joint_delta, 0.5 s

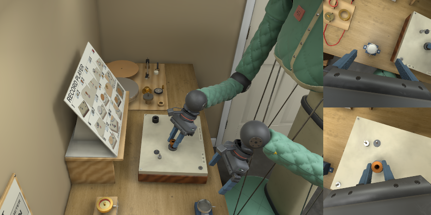R joints 10 8 -42 110 3 -86 20, 620 86 930, 42 19 -89, 40 -91 0, 29. L joints -15 30 -2 135 21 -91 22, 515 341 1009, 42 0 -91, 0 -100 0, 110. Torso joints 943. Base. Camera 819 925 1790, -13 -77 -62, -99 14 4

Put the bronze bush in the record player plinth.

R497500501495503506500515 B500500500
